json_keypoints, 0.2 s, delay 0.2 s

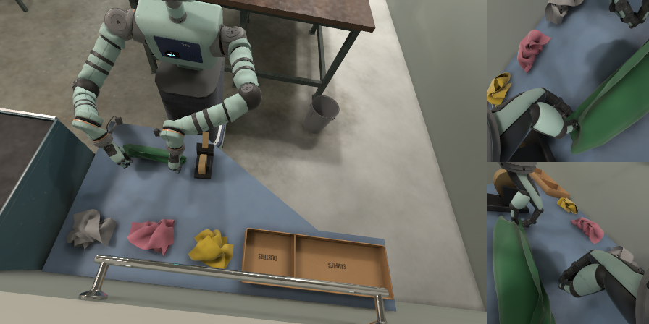R 619 -110 37, -21 19 -96, 86 50 -9, 0, tips 12 37 103, 17 43 105, 3 43 104. L 592 75 17, -35 3 -94, -94 0 35, 1, tips 13 -34 103, 17 -49 104, 3 -48 104. Base. Camera 961 297 875, -44 5 -90, -12 99 11
{"right": {"points": [643.4, -132.8, 152.3, 610.1, -115.4, 37.8, 627.4, -105.4, 36.1], "thumb": [11.9, 37.1, 103.4], "index": [17.4, 43.1, 105.0], "middle": [3.3, 42.6, 104.1]}, "left": {"points": [634.3, 71.4, 129.6, 582.1, 74.7, 21.1, 602.2, 74.7, 13.6], "thumb": [13.4, -34.1, 102.9], "index": [17.1, -48.7, 104.3], "middle": [3.2, -47.5, 104.0]}, "base": [0.0, 0.0, 0.000]}

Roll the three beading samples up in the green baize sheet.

{"right": {"points": [640.0, -131.9, 152.7, 606.6, -114.6, 38.3, 624.1, -104.6, 36.5], "thumb": [13.2, 38.2, 102.7], "index": [17.5, 41.3, 104.0], "middle": [3.4, 42.6, 104.4]}, "left": {"points": [634.3, 71.5, 129.4, 582.8, 74.8, 20.6, 601.5, 74.8, 13.6], "thumb": [14.3, -40.8, 100.5], "index": [17.6, -44.2, 103.1], "middle": [3.3, -45.8, 103.2]}}
